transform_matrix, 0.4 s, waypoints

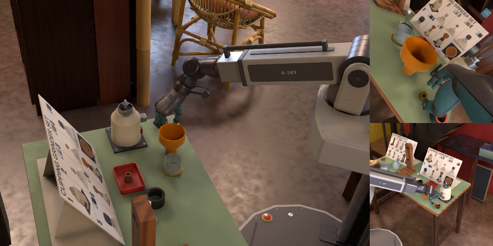R 607 41 45, 1 0 -100, 59 81 1, 33, tips 15 24 122, 24 72 123, 6 72 123, -9 32 78, -18 32 70. Camera 229 1256 1132, 19 -74 -64, -95 -30 6
matrix: -0.810 0.586 0.006 0.607 0.586 0.810 0.003 0.041 -0.003 0.006 -1.000 0.045; gripper: 0.033; thumb: 0.015 0.024 0.122; index: 0.024 0.072 0.123; middle: 0.006 0.072 0.123; ring: -0.009 0.032 0.078; little: -0.018 0.032 0.070

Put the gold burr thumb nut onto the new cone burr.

matrix: -0.810 0.587 0.006 0.607 0.587 0.810 0.003 0.040 -0.003 0.006 -1.000 0.021; gripper: 0.021; thumb: 0.015 0.031 0.122; index: 0.024 0.066 0.123; middle: 0.006 0.066 0.123; ring: -0.009 0.031 0.077
